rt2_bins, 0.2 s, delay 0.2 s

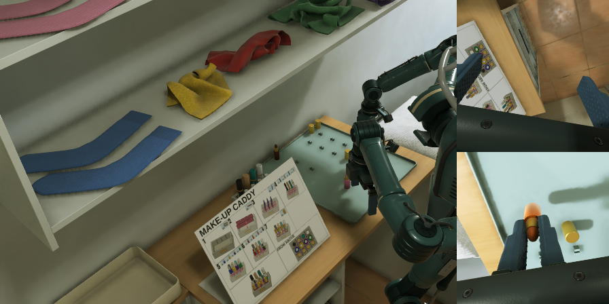R 111 -553 96, 0 -1 -100, 82 57 0, 14. L 351 -32 330, 0 0 -100, 0 100 0, 110. Base. Camera 799 1001 1362, -8 -79 -61, -98 19 -12

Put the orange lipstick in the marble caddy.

0 164 138 137 128 128 128 255 128 128 128 128 128 128 0 128 128 128
